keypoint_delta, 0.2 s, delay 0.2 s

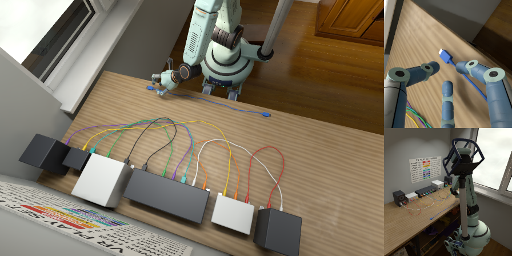R -221 822 615, -70 68 23, 64 74 -21, 29, tips 0 -23 147, 19 11 146, -20 11 147. Base. Camera 1649, -5 91 41, 100 6 0

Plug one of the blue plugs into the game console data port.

R467509510502503498496496501t500500500i500500499m500500500
